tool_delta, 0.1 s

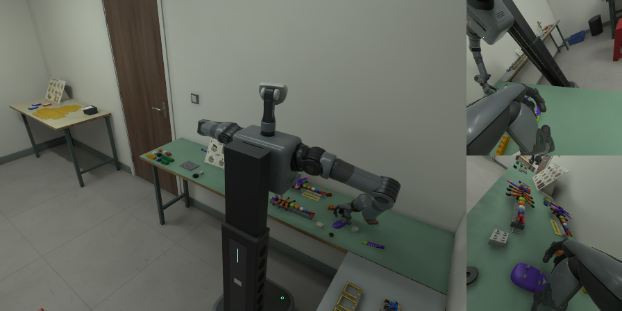R 613 1074 1275, -1 100 0, -35 0 94, 36, tips 17 10 113, 27 82 114, 6 44 75, -13 40 67. L -47 966 1780, 0 100 -3, -28 3 96, 14, tips 18 -25 108, 26 -67 109, 6 -44 75, -13 -40 67. Base. Camera 1889, 0 46 89, 100 0 0

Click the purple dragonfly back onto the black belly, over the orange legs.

R498502507500501499501t500500500i500500500m500500500r500500500 L500500500500500500501t500500500i500500501m500500500r500500500 B500500500
